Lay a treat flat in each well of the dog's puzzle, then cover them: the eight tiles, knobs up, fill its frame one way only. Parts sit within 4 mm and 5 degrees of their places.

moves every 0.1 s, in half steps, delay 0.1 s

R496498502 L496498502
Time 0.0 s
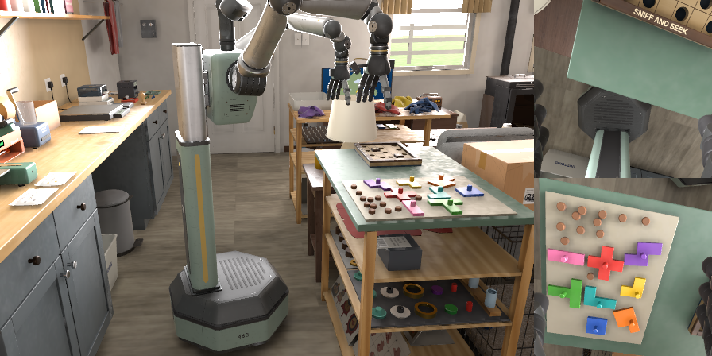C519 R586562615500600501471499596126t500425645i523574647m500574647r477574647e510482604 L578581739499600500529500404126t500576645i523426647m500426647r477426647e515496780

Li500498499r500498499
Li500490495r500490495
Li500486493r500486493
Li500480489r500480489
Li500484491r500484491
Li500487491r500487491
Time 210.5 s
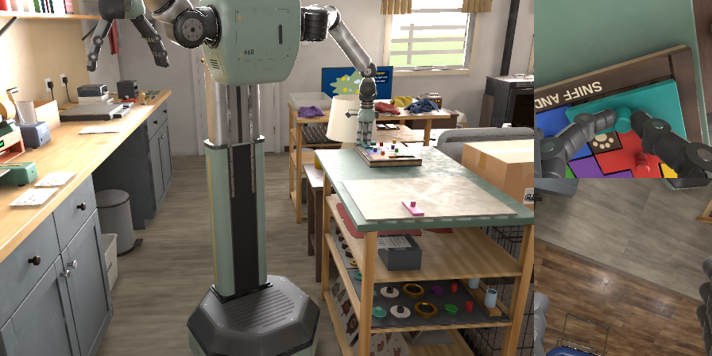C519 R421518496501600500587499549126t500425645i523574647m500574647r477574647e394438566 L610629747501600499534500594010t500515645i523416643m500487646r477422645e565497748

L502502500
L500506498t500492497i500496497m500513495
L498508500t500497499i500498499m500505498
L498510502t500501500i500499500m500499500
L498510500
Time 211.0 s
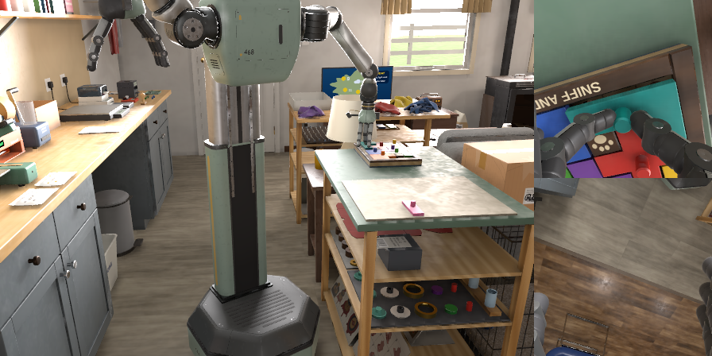C519 R421518496501600500587499549126t500425645i523574647m500574647r477574647e394437566 L610630747500600499534501594010t500515645i523417644m500487646r477422645e566497748

L500508500m500501500
L500506500t500499500
L498504500i500497498r500496498
L498502500
Lr500496498
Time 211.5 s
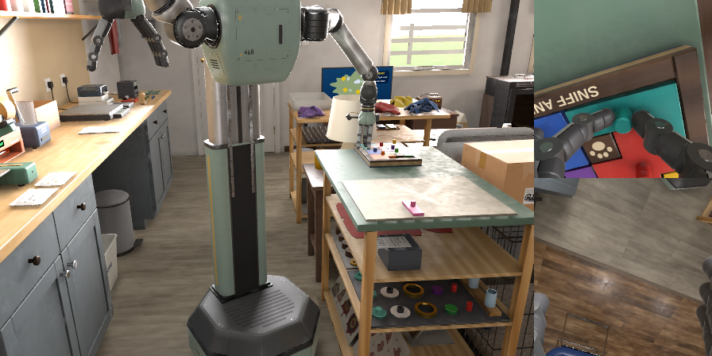C519 R421518496501600500587499549126t500425645i523574647m500574647r477574647e394437566 L610633747500600499534501594013t500516645i523416643m500485647r477422645e567499748

Li500499500
Lt500498499i500501501m500502499
Lt500500499i500500501m500500499
L500498500t500504499m500496499
Lt500506499i500493495m500494499r500491495
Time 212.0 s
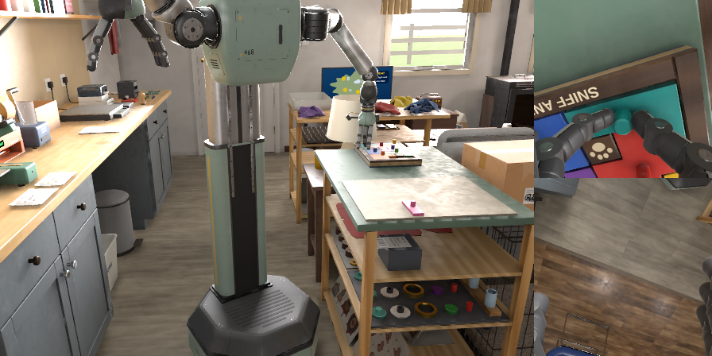C519 R421518496501600500587499549126t500425645i523574647m500574647r477574647e394437566 L610633747500600499534501594013t500516645i523414642m500485647r477418643e567499748

Lt500507500i500488491m500494500r500488493
L498496500t500504500i500489492r500487492
L498486500t500502501m500499501r500489493
L498476496i500489491r500491493
L499464478r500493495
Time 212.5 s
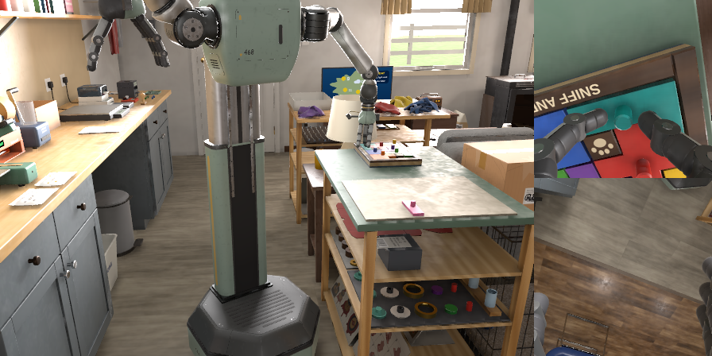C519 R421518496501600500587499549126t500425645i523574647m500574647r477574647e394437566 L610631747500600499534501594025t500522645i523406637m500479646r477403634e567498748

L502460452500498500500
L506474416r500496497
L508490386500498500500i500497497r500498498e520508493
L508500372500498500500e533520490
L509500366500498500500e545524484
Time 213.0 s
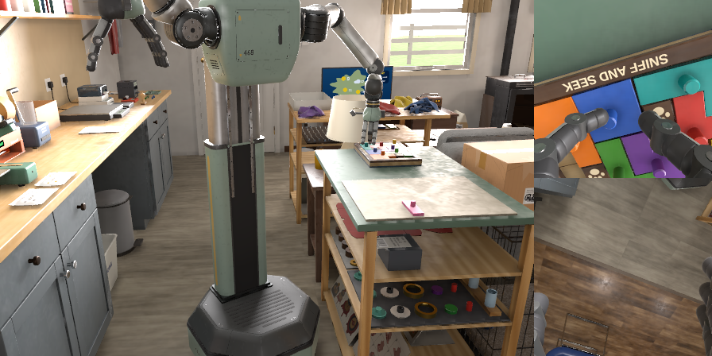C519 R421518496501600500587499549126t500425645i523574647m500574647r477574647e394438566 L612625726500600499533501594025t500523645i523399631m500480647r477398630e568494747

L509498362500498500500i500497497r500498498e559528475
L507498364500498500500e568528467
L502498368500498500500e576530458
L503498364498498500500e587526442
L503500364500496500500e594530426
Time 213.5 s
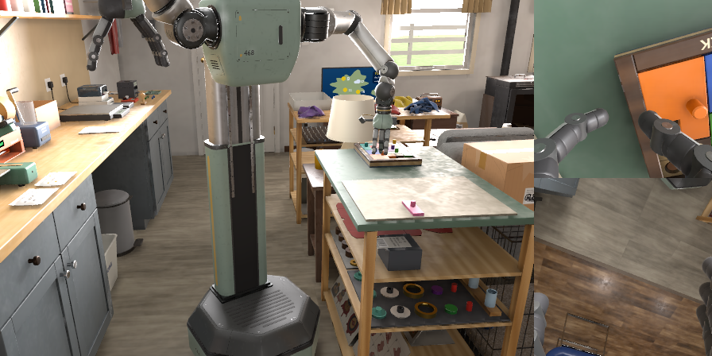C519 R421518496501600500587499549126t500425645i523574647m500574647r477574647e394438566 L614624688500600500531500595025t500523645i523400632m500480647r477400631e585502739

L502498368e594524416
L503498364e599510397
L497500366498498500500e592506380
L495500366500496500500
L494500368
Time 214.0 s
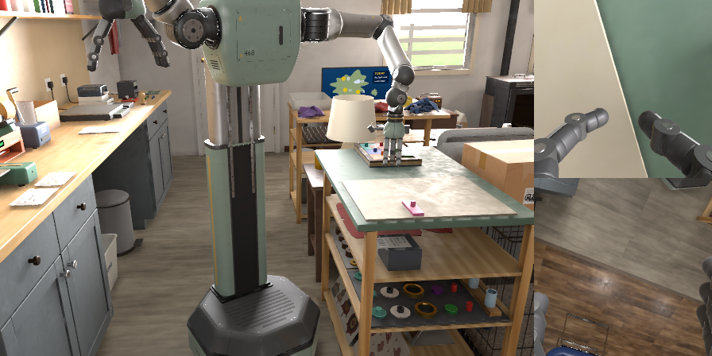C519 R422518496501600500587499549126t500425645i523574647m500574647r477574647e394438566 L614625651500600500529500596025t500523645i523400632m500480647r477400631e611507713

L494502368498498500500
L495504366498498500500
L495504366500498500500e527510357
L493506363500498500500e515506355
L491506365500498500500e501512362
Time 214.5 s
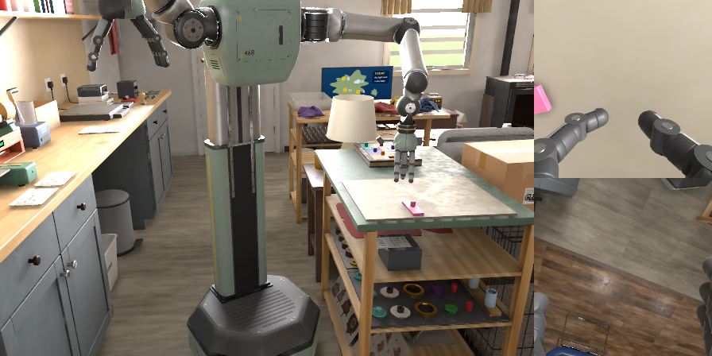C519 R421518496501600500587499549126t500425645i523574647m500574647r477574647e394438567 L613626617500600500527500596025t500523645i523400632m500480647r477400631e625510675

L490506367498498500500e490514371
L490506385498498500500e481514387
L493504404e478512409
L495502440500498500500
L497502472
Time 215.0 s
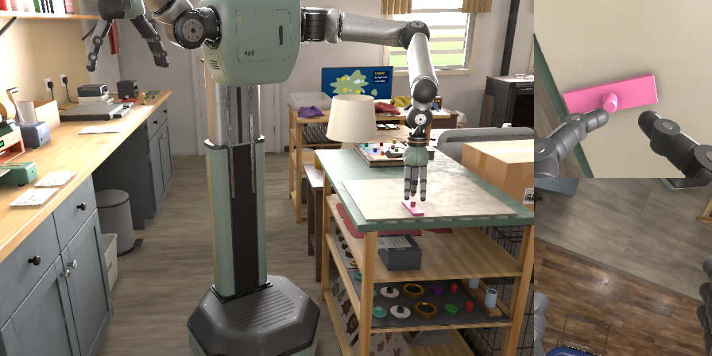C519 R421518495501600500587499549126t500425645i523574647m500574647r477574647e394438567 L611628583500600500525500597025t500523645i523400632m500480647r477400631e622513642

L498500492
hold
L500498502
hold
hold
hold
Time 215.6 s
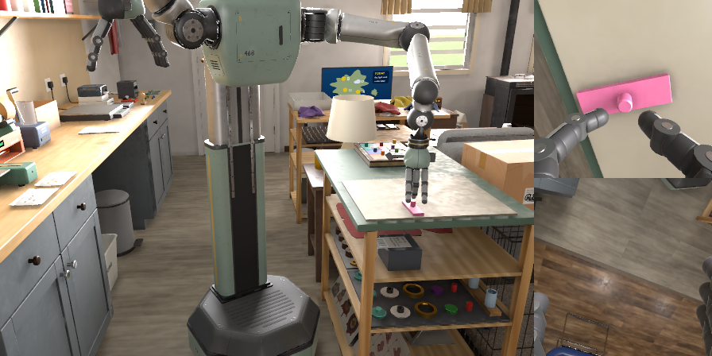C519 R421518496501600500587499549126t500425645i523574647m500574647r477574647e394438567 L611629579500600500524500597025t500523645i523400632m500480647r477400631e620514638

L500512504
L502524506
L502528506
L500526502
L498522502
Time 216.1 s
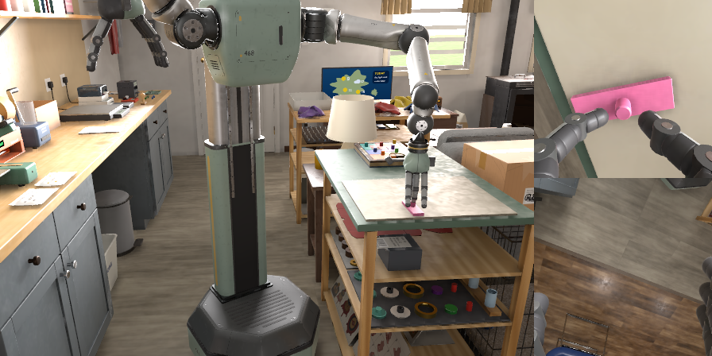C519 R421518496501600500587499549126t500425645i523574647m500574647r477574647e394438567 L611633579500600500524500597025t500523645i523400632m500480647r477400631e620516637

L500512500
L500504502
hold
hold
hold
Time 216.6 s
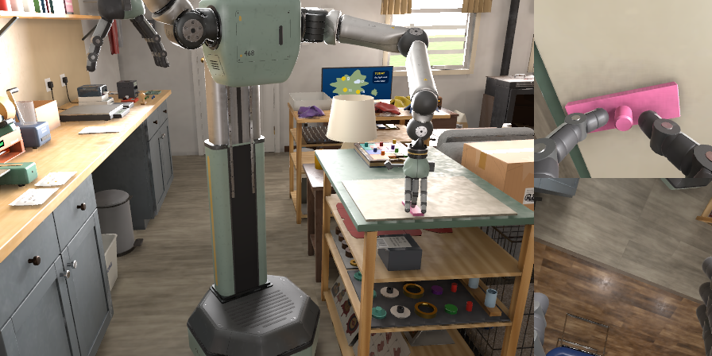C519 R421518496501600500587499549126t500425645i523574647m500574647r477574647e394438567 L611637579500600500524500597025t500523645i523400632m500480647r477400631e619518637

L500500500t500496500i500497497m500504500r500498498
Lt500495500m500505500
L500500502t500495500m500506500
L500500502t500495500m500506500
Lt500495500i500497497m500506500
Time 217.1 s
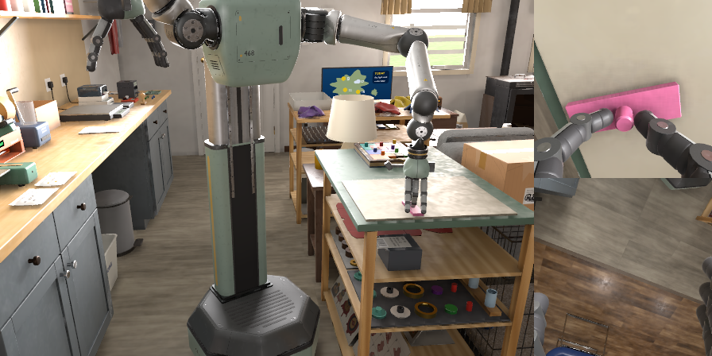C519 R421518496501600500587499549126t500425645i523574647m500574647r477574647e394438567 L611637579500600500524500597016t500518645i523400632m500485647r477400632e619518636

Lt500495500m500506500
L500496502t500497499m500505498
L500494502t500493497i500499499m500512495r500500499
L500484504t500489495i500503502m500518491r500503503
L501472512500496498500t500488495i500506504m500518491r500506505
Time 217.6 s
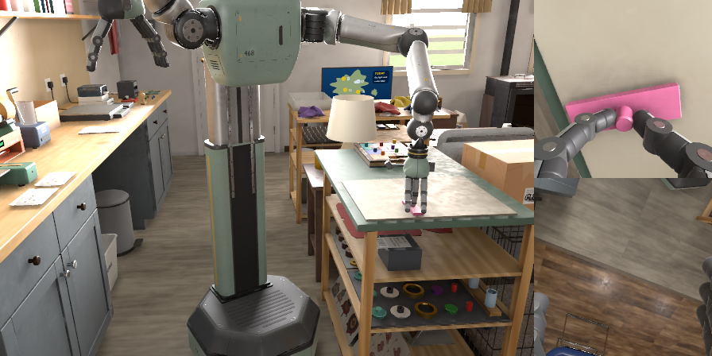C519 R421518496501600500587499549126t500425645i523574647m500574647r477574647e394438567 L611636579500600500524500597011t500516645i523402633m500487647r477402633e619518637

L508450534498488498500t500487495i500506505m500519491r500506505
L513434563498478500500i500503502r500506504e525460569
L521440595500468502500i500501501r500505503
L526456619500458502500i500501501r500504502
L530476630500454500500i500503502r500506503
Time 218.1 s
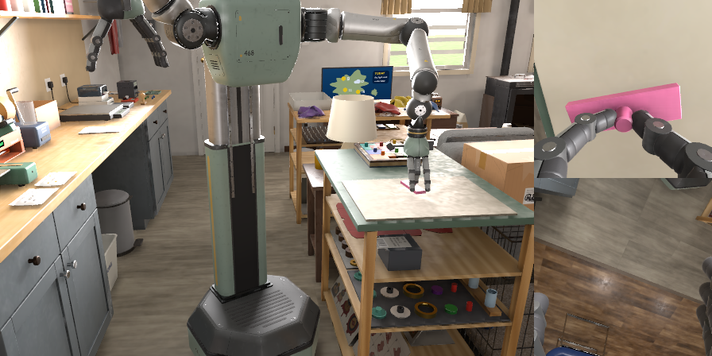C519 R421518496501600500587499549126t500425645i523574647m500574647r477574647e394438567 L614624591500600499509501600010t500515645i523410639m500488647r477410639e624510653

L530492630500454500500i500502501r500507504
L528500628500454500500r500507504
L528500632500452500500r500507503
L528500630498454500500
L528500630500454500500
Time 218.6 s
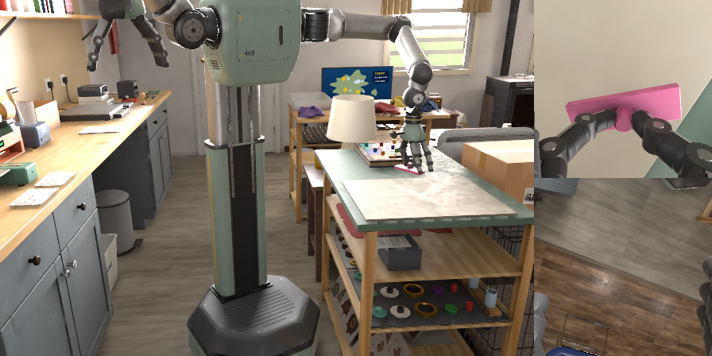C519 R421518496501600500587499549126t500425645i523574647m500574647r477574647e394438567 L623621631501600499460502592010t500515645i523416643m500488647r477420644e622508690

L526498627500454500500r500502501
L528498630500454500500e441488601
L528500630500454500500e437496591
L528500626500454498500
L528500630500452498500
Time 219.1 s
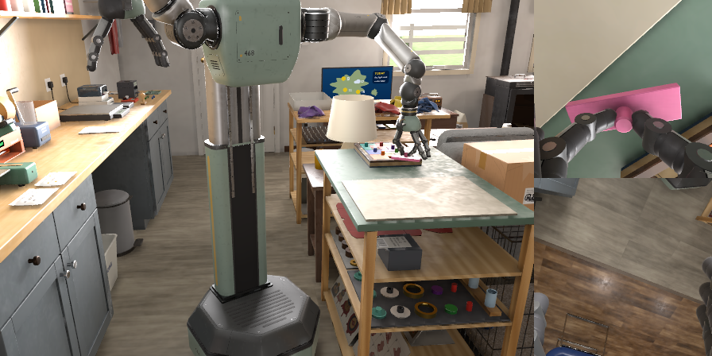C519 R421518496501600500587499549126t500425645i523574647m500574647r477574647e394438566 L630621663501600499428502569010t500515645i523416643m500488647r477422645e607505719

L526498627500454500500
L526500621500458500500
L523508607500462498500e462500532
L516524579500472498500e479508515
L510536549500482498500e496512502
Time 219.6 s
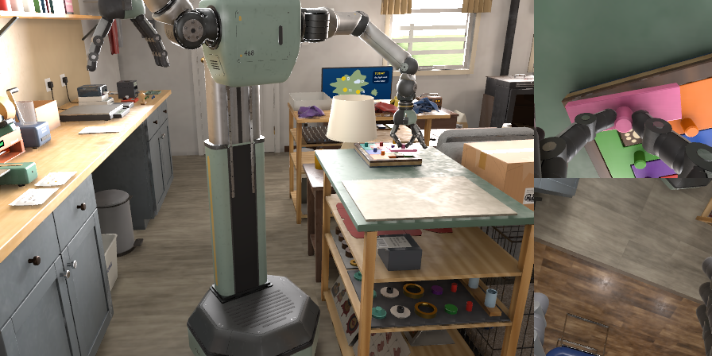C519 R421518496501600500587499549126t500425645i523574647m500574647r477574647e394438566 L638622696503600499406503533010t500515645i523416643m500488647r477423645e592503734

L505532520
L500522506
L498510500
hold
hold
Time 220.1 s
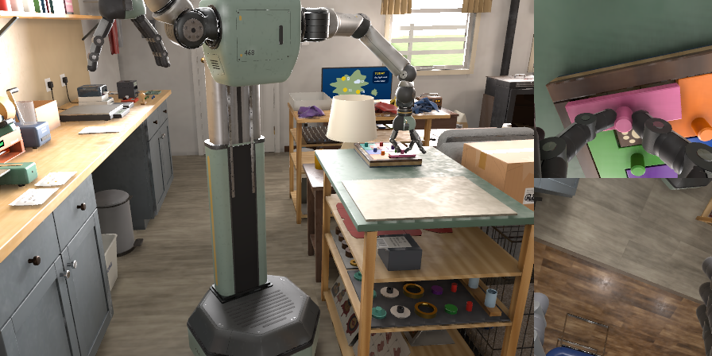C519 R422518496501600500587499549126t500425645i523574647m500574647r477574647e394438566 L639629703503600500403503525010t500515645i523416643m500488647r477423645e593505733

hold
L498498502500498502500
L498500504
L498502502
L498504502498500500500t500491496i500496498m500514494
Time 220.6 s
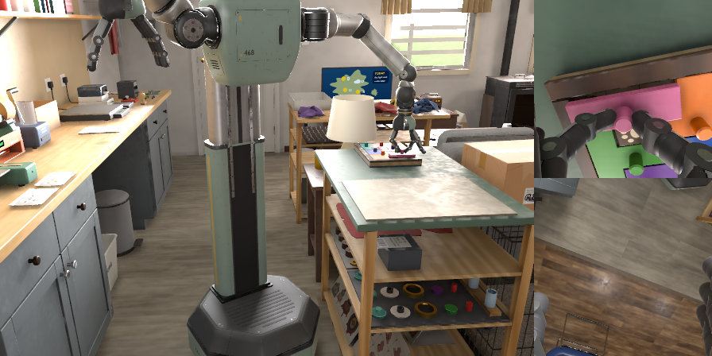C519 R421518496501600500587499549126t500425645i523574647m500574647r477574647e394438566 L639629703502600500403502525010t500515645i523416643m500488647r477423645e593505733

L498506502t500497499i500499499m500505498
L498510502t500501500i500501500m500499500
L498510500i500501501
L498508500
L498506502
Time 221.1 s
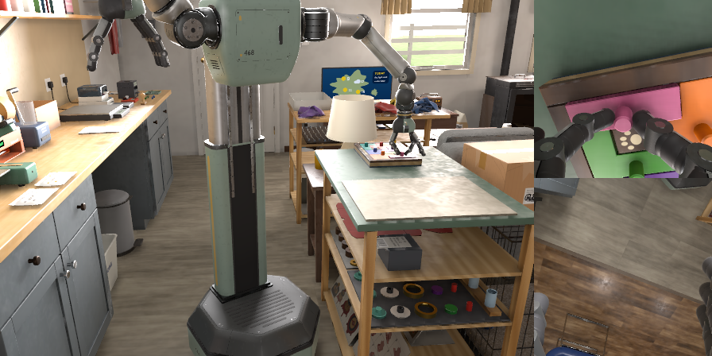C519 R421518496501600500587499549126t500425645i523574647m500574647r477574647e394438566 L639632703502600499403502524014t500517645i523416643m500485647r477423645e594506732

L498504502i500498499m500500499r500495498
Li500497498
Lr500496498
L498498500
hold
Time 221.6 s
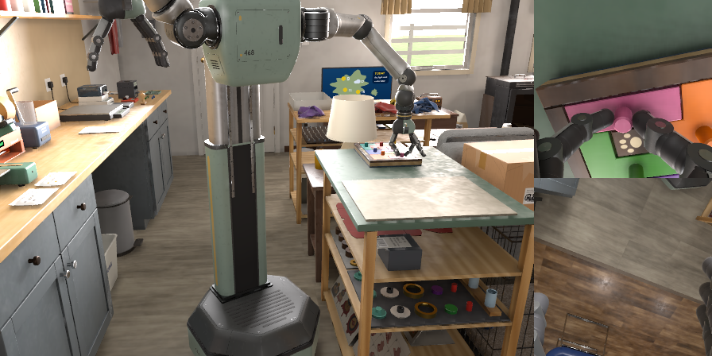C519 R421518496501600500587499549126t500425645i523574647m500574647r477574647e394438566 L639633703502600499403502524014t500517645i523415642m500485646r477418643e595506731

Lt500503500m500498500
Lt500507499i500493495m500494500r500494497
L498496502t500507500i500487491r500488493
Lt500504500i500489492m500496500r500487492
L498496500t500501500i500486489r500487491
L496484500i500492493r500490492
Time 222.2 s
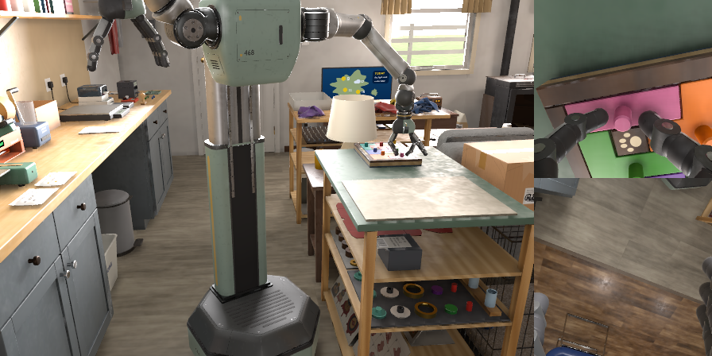C519 R421518496501600500587499549126t500425645i523574647m500574647r477574647e394438566 L639633703502600499403502525025t500523645i523407637m500480646r477407637e595506732

L490468498t500502500i500493494m500498500r500493494
L468444492t500505500i500496496m500494500r500496496
Re500502500 L445424481500500502500t500509500m500491500e450476538
L419414472502500502500t500511500i500498499m500489500e442472537
L407414467502500502500t500512500m500488500r500499499e442472533
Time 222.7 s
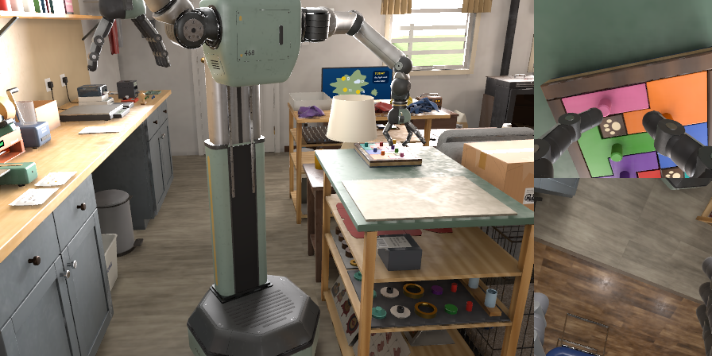C519 R422518496501600500587499549126t500425645i523574647m500574647r477574647e394438566 L631619700502600499403502524037t500528645i523399630m500473647r477398630e587502738

L423412472t500510500m500490500e449472526
L451418484500500504500t500507500e461472518
L476438493e478480509
L492462498
L498480500
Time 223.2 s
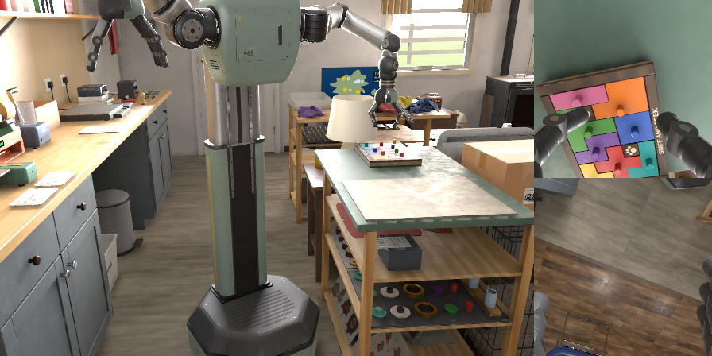C519 R421518496501600500587499549126t500425645i523574647m500574647r477574647e394438566 L616599694501600500403501525058t500538645i523397629m500462647r477398629e574494744

hold
hold
hold
hold
hold
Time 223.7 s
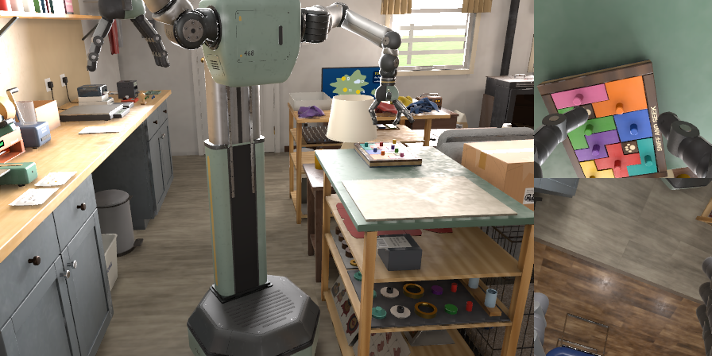C519 R421518496501600500587499549126t500425645i523574647m500574647r477574647e394438566 L616597694500600500403500525059t500539645i523397629m500462647r477398629e574493744

hold
hold
hold
hold
hold
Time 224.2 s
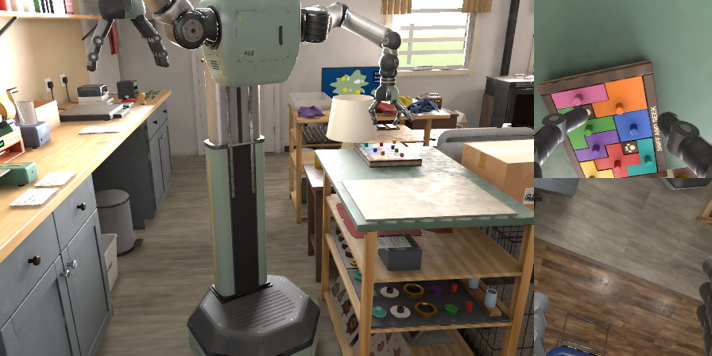C519 R421518496501600500587499549126t500425645i523574647m500574647r477574647e394438566 L616597694500600500403500525059t500539645i523397629m500462647r477398629e574494744

done
